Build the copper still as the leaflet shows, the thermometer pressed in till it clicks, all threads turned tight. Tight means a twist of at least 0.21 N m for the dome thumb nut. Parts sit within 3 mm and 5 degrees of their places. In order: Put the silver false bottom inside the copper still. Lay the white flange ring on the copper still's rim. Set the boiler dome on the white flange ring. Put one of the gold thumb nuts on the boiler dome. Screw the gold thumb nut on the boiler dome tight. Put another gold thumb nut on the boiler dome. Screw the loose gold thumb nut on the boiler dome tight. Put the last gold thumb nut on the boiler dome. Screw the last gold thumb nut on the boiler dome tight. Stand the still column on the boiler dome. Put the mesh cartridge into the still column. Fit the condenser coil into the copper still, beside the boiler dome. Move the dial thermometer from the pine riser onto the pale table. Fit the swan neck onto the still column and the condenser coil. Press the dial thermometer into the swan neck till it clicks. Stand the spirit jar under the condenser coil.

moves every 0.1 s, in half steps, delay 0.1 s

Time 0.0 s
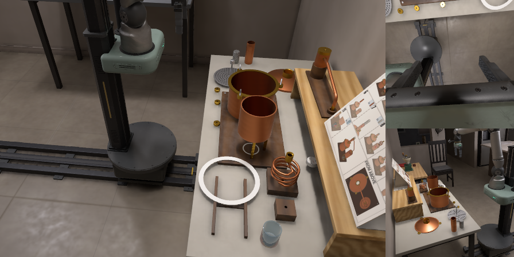C542 R494609504500600500490500400110e449542582

hold
R505506508
R514516522
R527528545500498500500
R540540565500496500492
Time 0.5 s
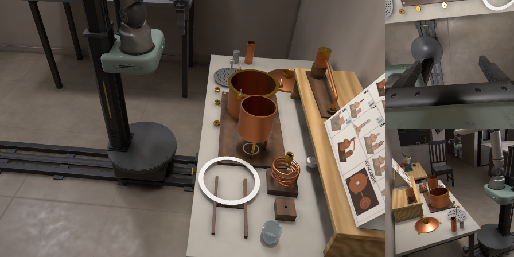C542 R497611507500600500490500400110e448541582

R550552580500492500500
R554560586500488500484
R557562590500484500500
R556564592500480500488
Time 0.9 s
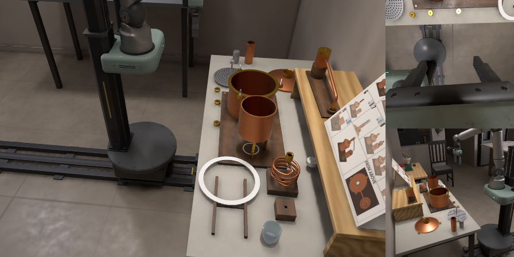C542 R507623525500600500498500400089e446541587

R557564594502476499500
R558564591502476499487
R558564591500474500500
R558564591500474500488
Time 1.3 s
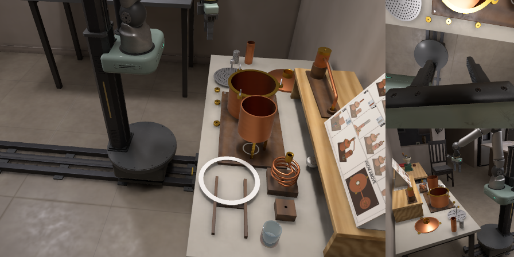C542 R520637545500600500515500401064e449541588

R555566591502474499500
R557566590502474499494
R557566590500474500500
R557566590500474500500
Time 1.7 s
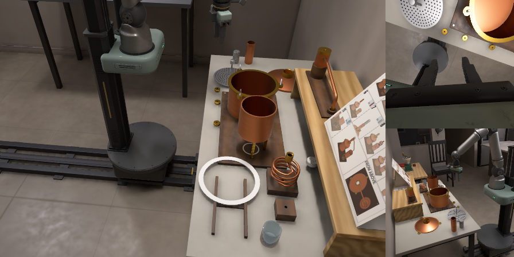C542 R533652565499600500535500406046e459543587

R555568588501476497500
R553570587501478497500
R549574582502482499500
R548576574500486500500
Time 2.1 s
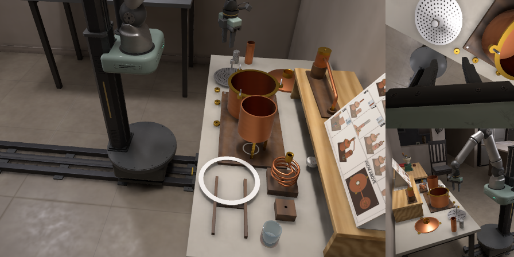C542 R546670587500600500552500415046e479550589

R540574560500490500500
R527568545
R516554525
R509538513
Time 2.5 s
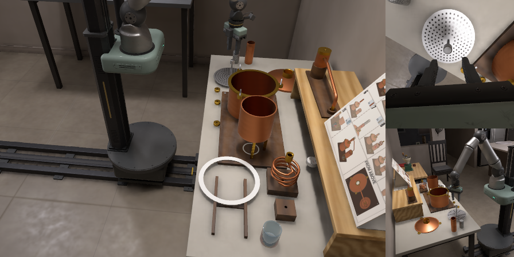C542 R552683597499600500556500417046e491556591

R504522507
R501508502
hold
hold
R500502500
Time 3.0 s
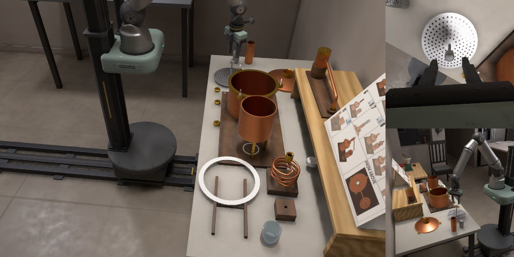C542 R553687598500600500556500417046e495559592

R500514500
R498526501500498500500
R498538501
R500544500
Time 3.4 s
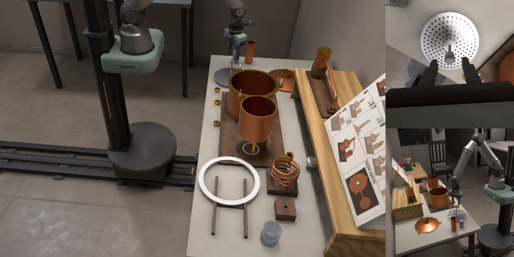C542 R553691598500600500557500418046e497560592

R500542500
R500534500
R500524500
R500516500
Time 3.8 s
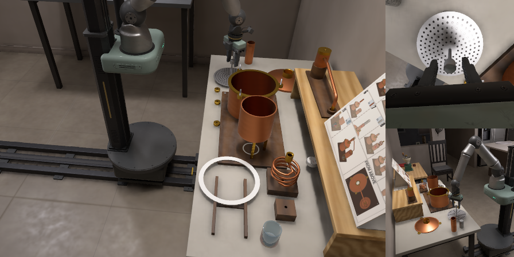C542 R553700598500600500557500418046e503565592

R500508500
hold
hold
R499500498500500500460
R499500498500500500460
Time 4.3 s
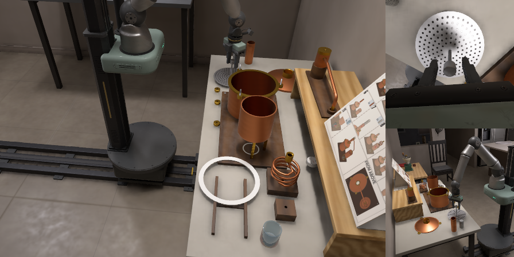C542 R553701598500600500557500418046e504566592

R500500500500500500460
R500500500500500500479
hold
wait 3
R500484500
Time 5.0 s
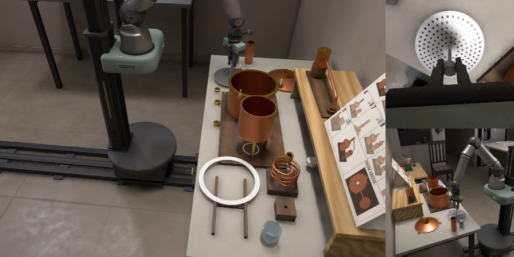C542 R553701598500600500557500418021e504566592

R502464499
R505440497
R510420493499502498500
R515402486499506498500
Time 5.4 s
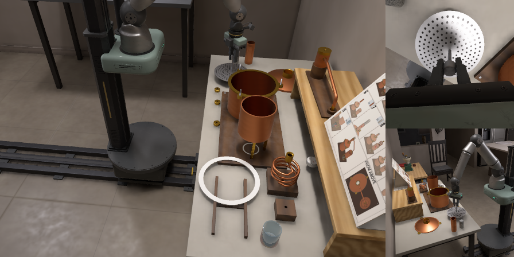C542 R553692597500600500557500418021e500563592

R518390481500512500500
R523386473502516499500
R526388466502518499500
R524396456500520500500
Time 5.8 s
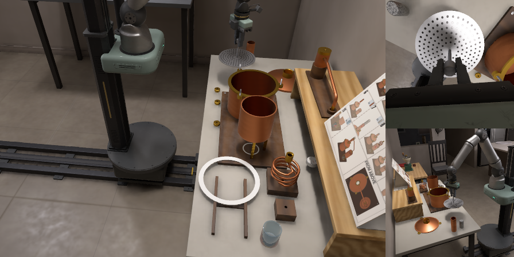C542 R557668592500600500548500412021e488554591

R524408446500522500500
R522424428499522498500
R518440411500524500500
R517458398500524500500
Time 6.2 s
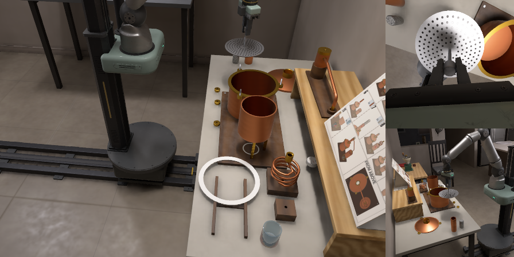C542 R562650579500600500533500406021e482551588

R515474387500522500500
R512488384500520500500
R511498385499520498500
R509508394499518498500
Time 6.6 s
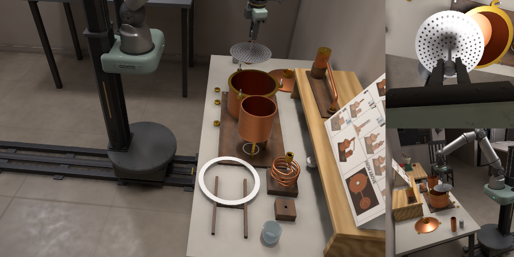C542 R565645554500600501517501401021e484553581

R508514404500512500500
R507524423498508501500
R504532445
R502530467
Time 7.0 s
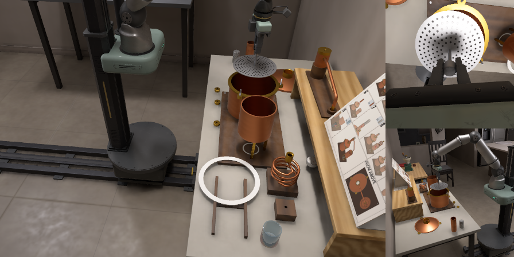C542 R567651534500600500508500400021e491560571

R501522480
R500510493
R499502498
hold
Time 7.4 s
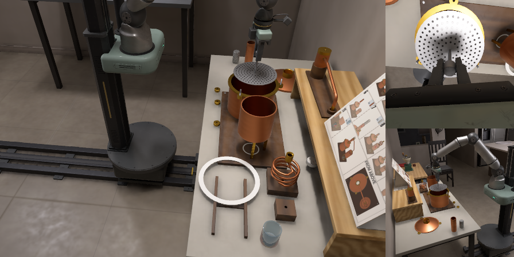C542 R567654531500600500508500400021e493561570

hold
R501512502
R501526502
R498532501
R498530501
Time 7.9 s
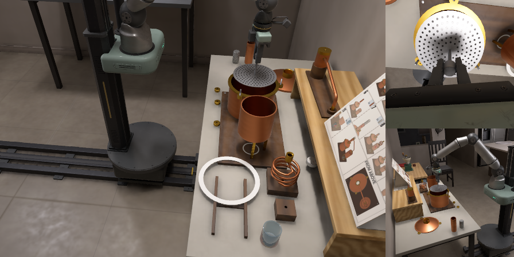C542 R567657531500600500508500400021e494562569

R498530501
R500532500
R500540500
R500552500
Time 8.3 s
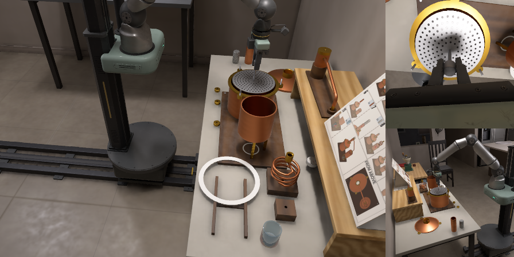C542 R567665531500600500508500400021e496564568

R500562500
R500564500
R500564500
R498564501
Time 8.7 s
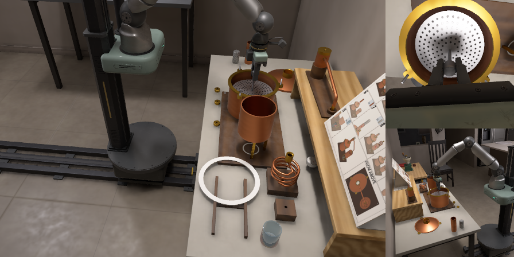C542 R567678531500600500508500400021e501569566

R498560501
R500550500
R499536498500502500500
R499522498
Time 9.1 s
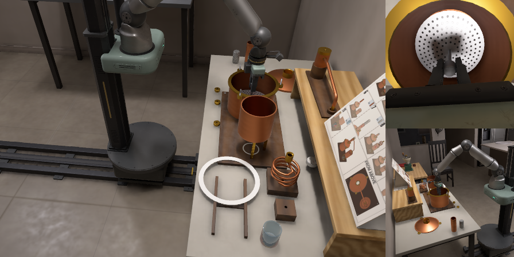C542 R567692531500600500508500400021e506575564

R500514500
R500510500
R500504500
hold
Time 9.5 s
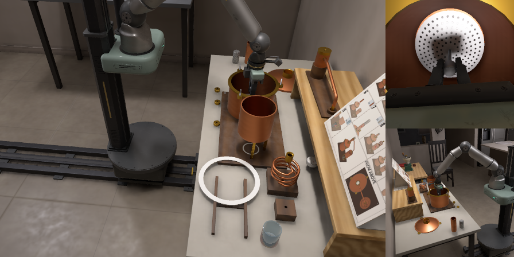C542 R567696531500600500507500400021e507577563

hold
R500498500
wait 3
R500500500500500500522
hold
hold
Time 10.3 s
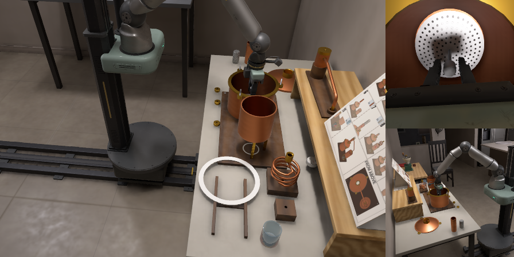C542 R567696531500600500507500400043e507577563

hold
R500494500
R500478500
R497458499
R495442496
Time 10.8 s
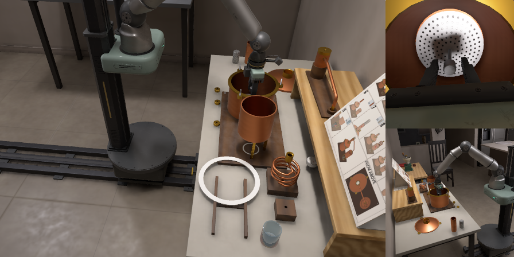C542 R567694531500600500507500400043e506576563

R491430487500502500500
R482422469500510500500
R466424448500522500500
R451434429500542500500
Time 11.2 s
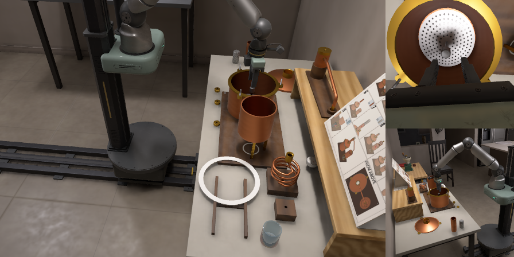C542 R565679528500600500504500400043e500569564

R442450416500560500497
R436470410502568499500
R436492410500570500500
R437508412500570500500
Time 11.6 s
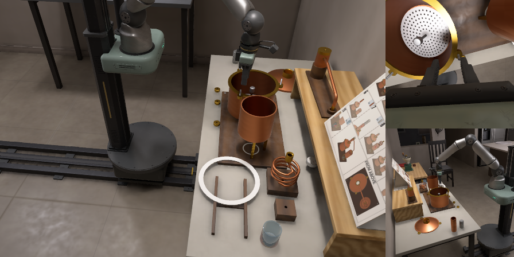C542 R553668510500600500464500407040e493564561

R438518414500570500500
R438524414500572500500
R442530416500572500497
R444536415500570500500
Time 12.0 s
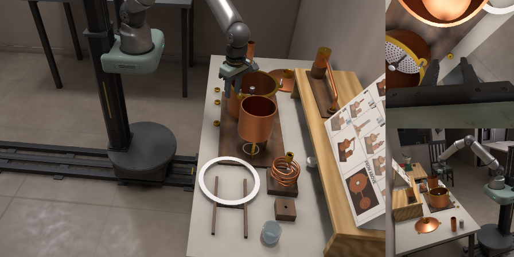C542 R539671491501600500421500439040e492567554

R446540411500570500500
R450546409500572500500
R453552407498570501500
R455558405498566501500
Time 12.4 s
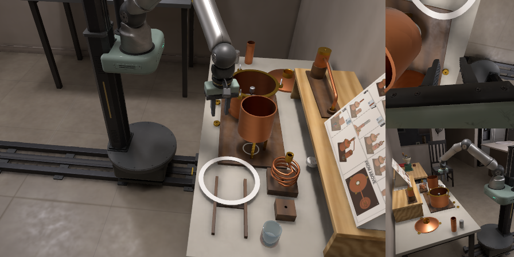C542 R527680472500600500401500489037e494577543

R457564406500562500500
R462570410500552500500
R471570423499538498500
R480566444499520498500
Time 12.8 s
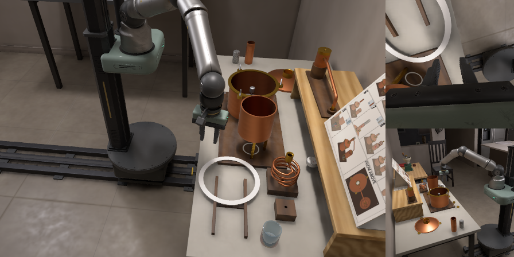C542 R518694451500600501406499535037e494595529

R485556462
R493542478
R498526489497500499500
R499512496
